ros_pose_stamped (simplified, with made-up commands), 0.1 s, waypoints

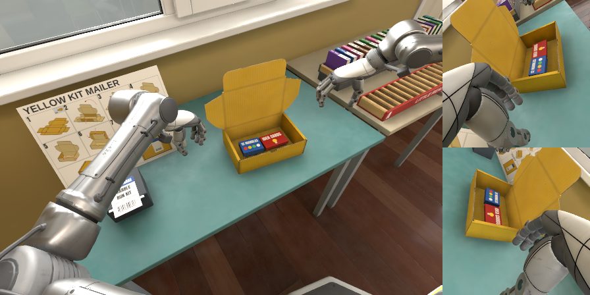R 630 -199 150, 1 1 -100, 50 86 2, 74, tips 11 5 134, 25 95 135, 7 95 136, -12 96 131. L 631 292 145, -1 -2 -100, -50 87 -1, 39, tips 14 -23 135, 25 -79 135, 7 -78 135, -11 -79 132. Base. Camera 157 329 649, 64 -17 -75, -32 -94 -7
right_pose: {position: {x: 0.6297, y: -0.1995, z: 0.1501}, orientation: {x: 0.260, y: 0.966, z: 0.009, w: 0.005}}
right_gripper: {position: 0.0743}
right_thumb: {thumb_x: 0.0110, thumb_y: 0.0047, thumb_z: 0.1343}
right_index: {index_x: 0.0251, index_y: 0.0952, index_z: 0.1355}
right_middle: {middle_x: 0.0069, middle_y: 0.0951, middle_z: 0.1356}
right_ring: {ring_x: -0.0115, ring_y: 0.0958, ring_z: 0.1315}
left_pose: {position: {x: 0.6315, y: 0.2919, z: 0.1446}, orientation: {x: 0.259, y: -0.966, z: 0.009, w: 0.010}}
left_gripper: {position: 0.0395}
left_thumb: {thumb_x: 0.0140, thumb_y: -0.0228, thumb_z: 0.1345}
left_index: {index_x: 0.0246, index_y: -0.0786, index_z: 0.1353}
left_middle: {middle_x: 0.0068, middle_y: -0.0785, middle_z: 0.1350}
left_ring: {ring_x: -0.0114, ring_y: -0.0790, ring_z: 0.1317}
base: {forward: 0.0000, left: 0.0000, turn_left: 0.000}

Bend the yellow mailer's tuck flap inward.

right_pose: {position: {x: 0.6368, y: -0.1347, z: 0.1991}, orientation: {x: 0.388, y: 0.918, z: 0.057, w: 0.049}}
right_gripper: {position: 0.0455}
right_thumb: {thumb_x: 0.0138, thumb_y: 0.0187, thumb_z: 0.1344}
right_index: {index_x: 0.0251, index_y: 0.0790, index_z: 0.1355}
right_middle: {middle_x: 0.0069, middle_y: 0.0779, middle_z: 0.1356}
right_ring: {ring_x: -0.0115, ring_y: 0.0795, ring_z: 0.1315}
left_pose: {position: {x: 0.6458, y: 0.2889, z: 0.1607}, orientation: {x: 0.371, y: -0.923, z: 0.082, w: 0.057}}
left_gripper: {position: 0.0396}
left_thumb: {thumb_x: 0.0141, thumb_y: -0.0229, thumb_z: 0.1346}
left_middle: {middle_x: 0.0068, middle_y: -0.0781, middle_z: 0.1355}
base: {forward: 0.0003, left: 0.0005, turn_left: 0.000}
